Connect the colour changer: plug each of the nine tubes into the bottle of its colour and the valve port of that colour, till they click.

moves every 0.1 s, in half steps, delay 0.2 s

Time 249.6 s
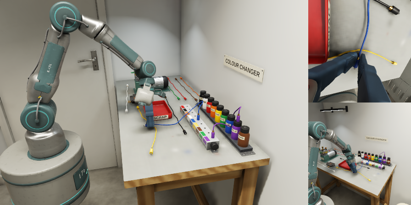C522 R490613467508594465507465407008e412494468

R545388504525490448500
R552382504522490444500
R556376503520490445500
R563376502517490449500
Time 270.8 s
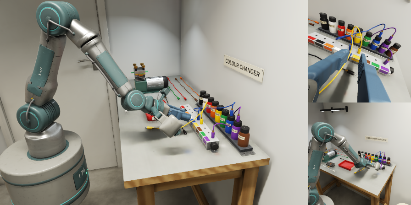C522 R529598455584548525530498405030e414494449

R412510536467514545500
R419514535465512545500
R424520532467516543500
R435522527474522544500
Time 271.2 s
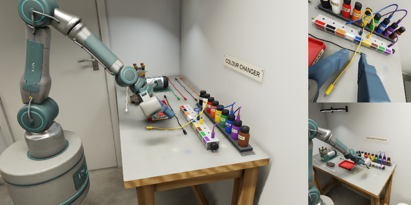C522 R509599462564577498517483403030e395488459

R444522520482530544500
R455522511486534544500
R464522506487536542500
R471520502489536541500
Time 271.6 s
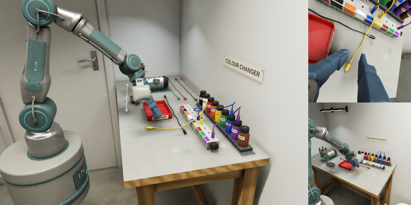C522 R498603467540589477509471405030e398488463

R479520499491534537500
R487518495494526528500
R493514495496516516500
R496506494
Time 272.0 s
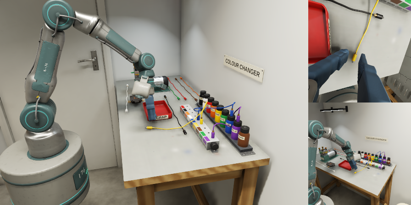C522 R491607468506593464494465407030e412493468

hold
hold
hold
hold
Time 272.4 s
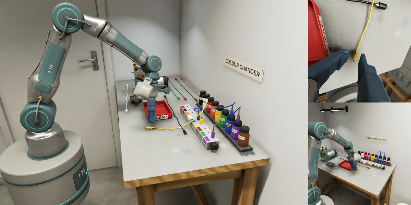C522 R491609467497593463490463408030e417496469

hold
hold
R499498497
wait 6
R501510498500498500481
R502522494500496500500
R502530490
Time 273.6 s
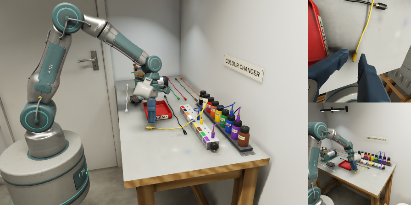C522 R491609467497593463490463408030e417496469

R500528489500498500500
R498522493
R497516497
R498512499
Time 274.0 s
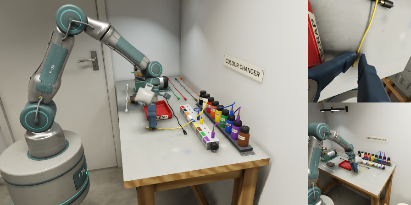C522 R491616465497593463492463408011e420497470

R498510499500500500489
R498508499
R498510499
hold
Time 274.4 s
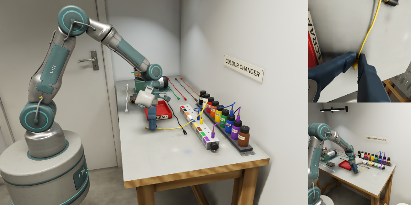C522 R491618465497593462493462408009e422498470

hold
hold
R501486498499500496500
R505456498495500490500
R515416495485500471500
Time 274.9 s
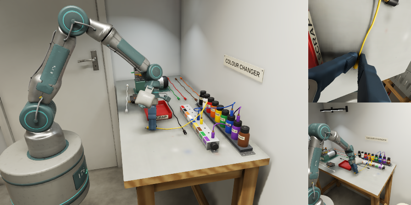C522 R491618465497592462493462408008e422499470

R524390492476500455500
R535376491475502446500
R546372491478502443500
R553372489485504441500
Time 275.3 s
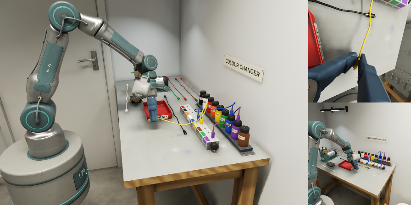C522 R495601464518586451483454413008e407492469

R555370490490504441500
R558370491493504442500
R566374494496504445500
R577382498498506446500
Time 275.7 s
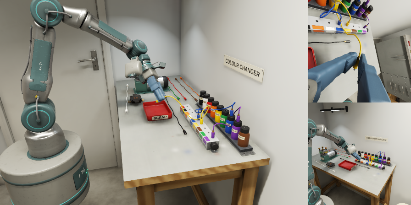C522 R505578463544570443464456418008e399489467

R589392500499506449500
R602408505499504451500
R613424511498502452500
R624448517497500454500
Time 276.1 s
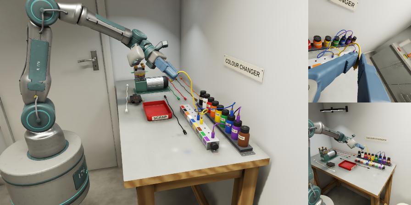C522 R521553462564548440447471420008e397489467

R628468521498500459500
R632490523497498461500
R625510524497494463500
R602544524496490471500
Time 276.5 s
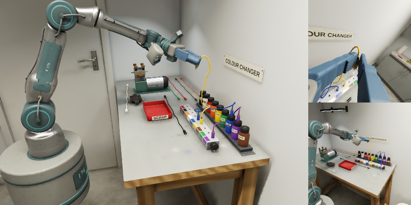C522 R549541466575524438439490422008e419498474

R571572522495486479500
R533600514492482487500
R506622506492478493500
R497628501497476497500
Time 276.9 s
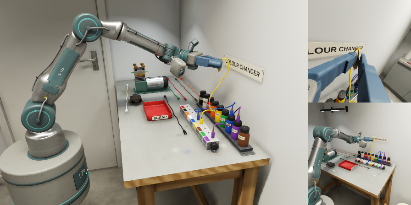C522 R568551471582507444444499417008e434508479

R503618499501478496500
R508590496503486497500
R506560496
R503526497
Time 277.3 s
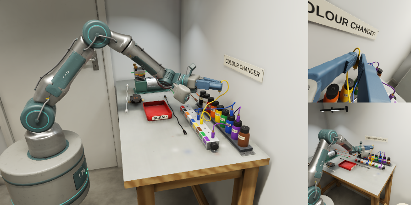C522 R569574472590502456456499410008e440513478

hold
hold
hold
hold
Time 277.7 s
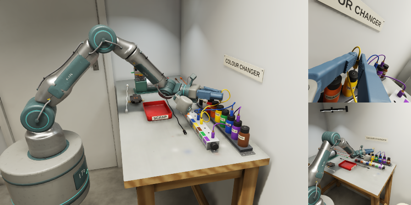C522 R570582472591502458458500409008e444516479

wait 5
R497496497
hold
R496496499
hold
hold
R498504495
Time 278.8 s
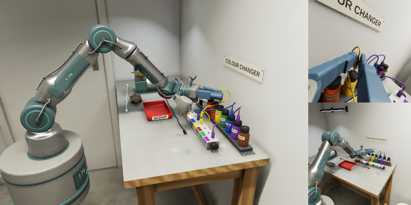C522 R570582472591502458458500409008e443516479

R498510493
R499512496
R499510497
R498508499
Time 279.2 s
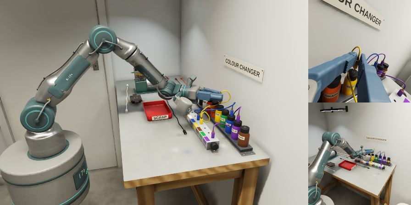C522 R570584471591502458458500409008e444517478

R497508497
R497510497
R497512497
R499518497499500502500
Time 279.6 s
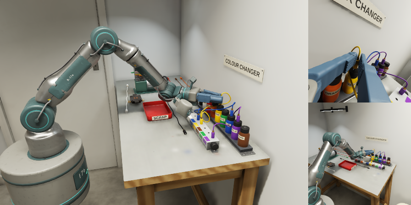C522 R570586471591502458458500409008e445518479

R499522497
hold
hold
R496518499
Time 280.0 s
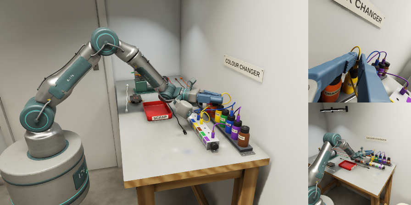C522 R570587471591501458458500409008e446519479

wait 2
R496526499
R497534497
R499542497
R499548497
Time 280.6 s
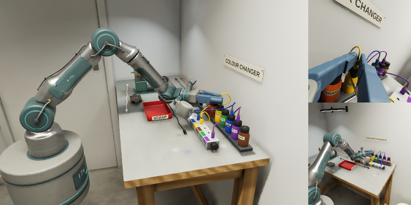C522 R570587471591500458458501409008e447520479

R499548497
R501544498
R499520497
R499502497
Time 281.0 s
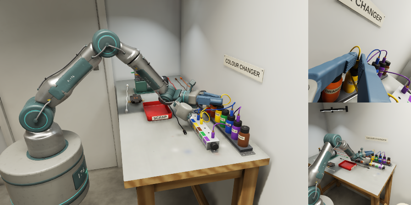C522 R570588471591499458458501409008e448522480

R499494497
R499490497
hold
hold
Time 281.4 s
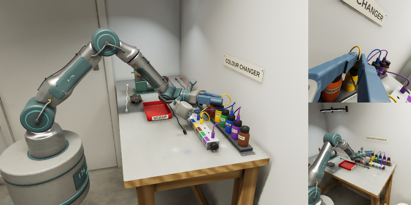C522 R570588471591502458458499409008e447520479

R496494499
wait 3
R496494499500500500510
R496494499500500500507
hold
hold
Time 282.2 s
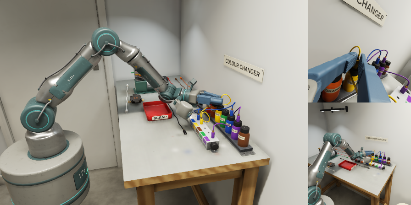C522 R570588471591503458458499409008e446519479

hold
R499502497
hold
hold
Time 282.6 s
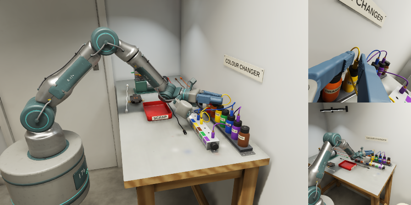C522 R570587471591503458458499409015e446519479

hold
R475492506506500513500
R449484518514500526500
R416472533518500538500
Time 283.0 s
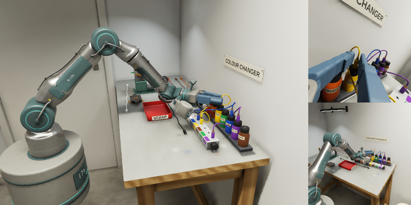C522 R570588471591503458458499409015e446519479

R395472543520500545500
R392466546519498547500
R401462543510492542515
R436470530488472528500
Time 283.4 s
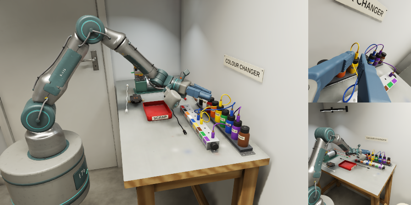C522 R555584477587529460458499409015e430505478

R465480515465452515500
R482490502452442510500
R481492499449442507500
R479498494448442509500
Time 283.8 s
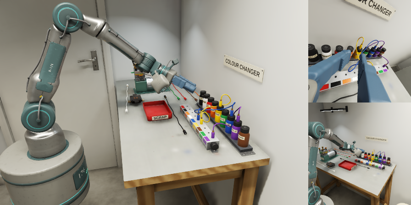C522 R541578484585544472476485404030e414495473

R476504489447442511500
R474514473451444518500
R464530457456448527500
R461552433469458540500
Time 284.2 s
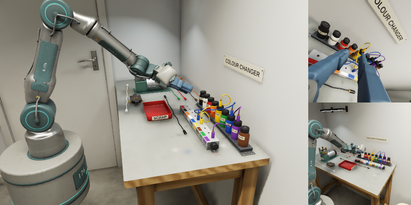C522 R537578484590544492518449416030e407492467

R458574417478468548500
R468584418486468550500
R475584427487464548500
R484570445479456539500
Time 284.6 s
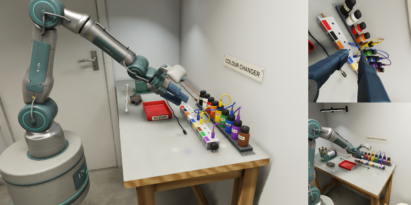C522 R530589471575565506556441441030e405490460

R490552464466446530500
R494534483458442521500
R499526491458444517500
R499518496466458511500
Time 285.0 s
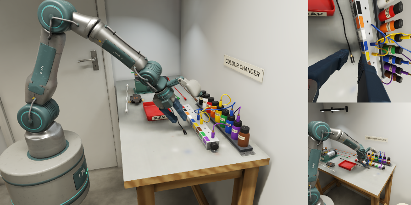C522 R526604459547587513587456479030e418495455

R501514496478474507500
R501506498490490503500
hold
R499498502500500500500
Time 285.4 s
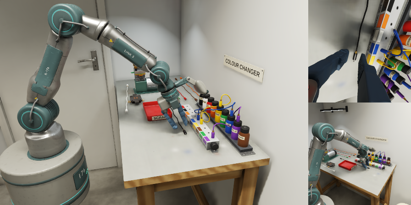C522 R527608458538592506592462511030e422497456

hold
hold
hold
hold
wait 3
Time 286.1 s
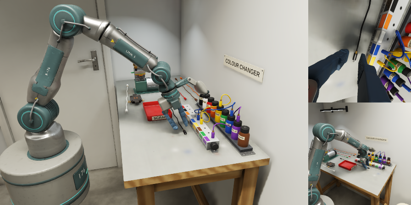C522 R527609458537593505592463513030e422498456

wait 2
R501510504500498500481
R504524506500494500500
R509532505
R509528503
R504522501
R500516500
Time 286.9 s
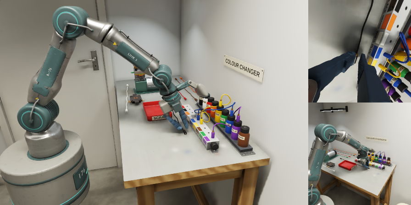C522 R528613459537593506592463515011e426499456

R498512499
R498512499501500498489
R498512499
R498510499
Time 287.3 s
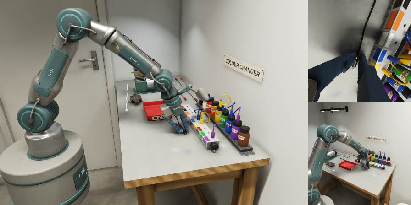C522 R529617459537593506592463515011e428501456

hold
hold
hold
R492486504
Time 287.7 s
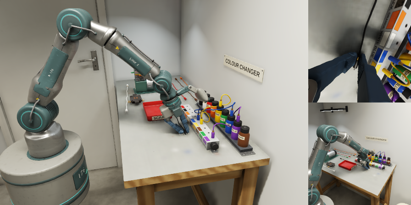C522 R529618459538592506591461515008e428501456

R484458509504502501500
R464418523520510497500
R443396535539518491500
R429390542546520489500
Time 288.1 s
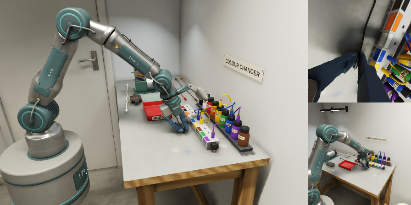C522 R527613461538592508591461513008e422497456

R425396547546518489500
R420402550541516492500
R418406551539516491500
R413408551537514492500
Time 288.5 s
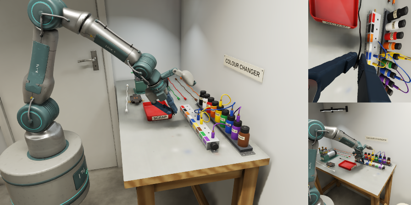C522 R513592470548583529588454487008e398488455

R413410551534514493500
R413412553532514493500
R416414557532512493500
R424416562530510494500
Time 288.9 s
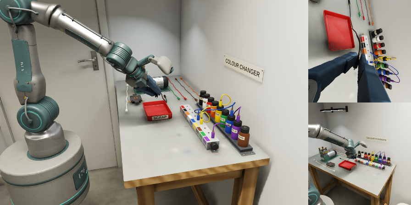C522 R498576479555572541583454468008e378485456

R445426563527510495500
R488456555525510496500
R532488546523508496500
R570518530525508494500
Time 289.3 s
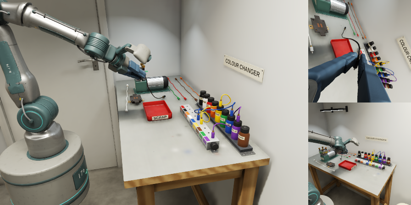C522 R483559491563560549577458452008e354487455

R590536516526510492500
R601548503529514491500
R608554497531516492500
R610558495536516490500
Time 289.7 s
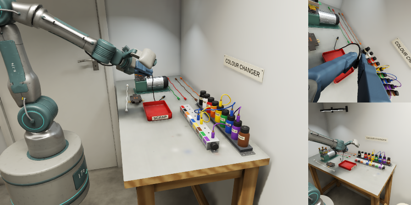C522 R495561498568549555573466440008e367486456

R610562495538518488500
R608568495540520489500
R604570495543520488500
R592576497541520487500
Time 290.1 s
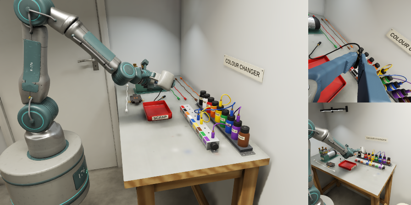C522 R517574498576531557564478426008e399488458

R579578499536518490500
R552566502522512493500
R529546502
R508522501
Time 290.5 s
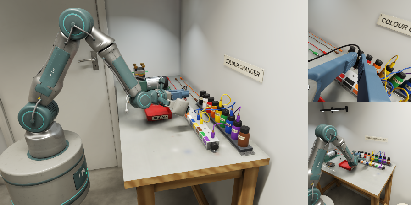C522 R537589498585510552552496415008e431503461

hold
hold
hold
hold
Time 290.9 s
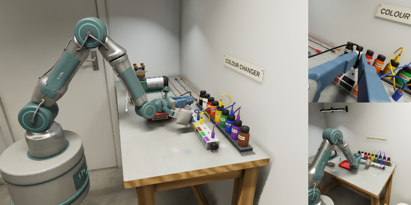C522 R541596498586507550550499414008e439509462

hold
hold
R500506500
R500516500
R500518500
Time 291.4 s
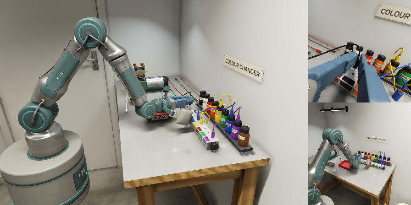C522 R541596498586507550550499414008e439509462

R498512499
R498508499
R498510499
R498512499
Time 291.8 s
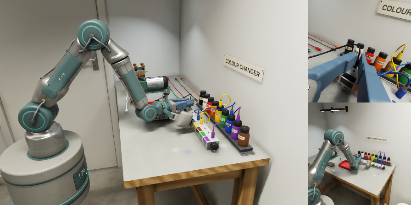C522 R541600498586507550551499414008e442511462

R498512499
R498518499
R498522499
hold
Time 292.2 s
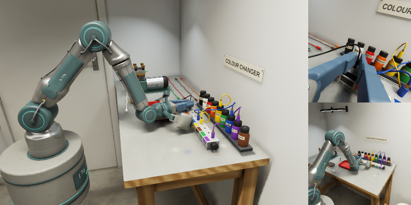C522 R541601498586506550551499414008e443513463

hold
hold
R498526499
R498534499
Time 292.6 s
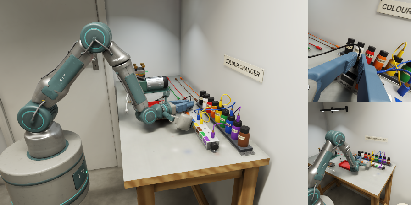C522 R541601498586505551551499414008e444513463

R498540499
R499544502
R499542502
R499536502
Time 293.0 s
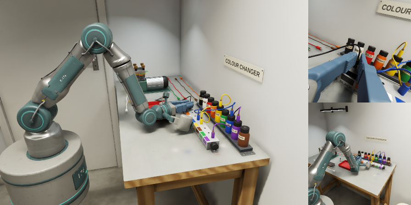C522 R541602498586504551551499414008e445515463

R499520502
R499504502
R499496502
R499492502
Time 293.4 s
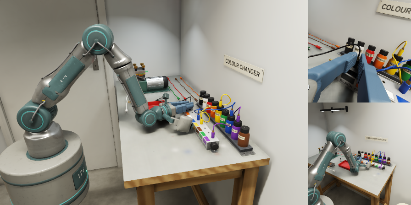C522 R541603498586504551551499414008e445515463

hold
hold
R496496499
hold
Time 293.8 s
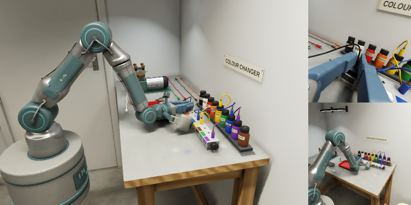C522 R541603498586507550550499414008e443513463

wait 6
R498496499500500500510
R498496499500500500507
hold
hold
hold
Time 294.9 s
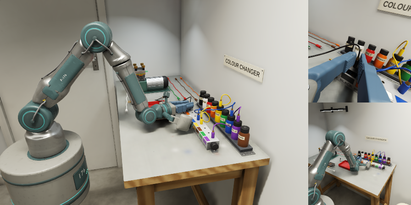C522 R541603498586507550550498414015e443513462

hold
R479490488495500509500
R460482477488498515515
R439464480481486506500
R433456497474470490500
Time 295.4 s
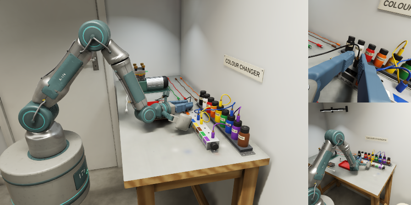C522 R539602497586512550551498414015e441511462

R428448523467450475500
R423446547462436463500
R425450566460430458500
R428458580463428457500
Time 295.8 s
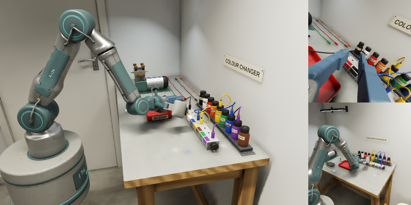C522 R525593498573516567569476431030e429502457

R436466589465426455500
R443478592466424454500
R453490594468424454500
R460498594470424455500
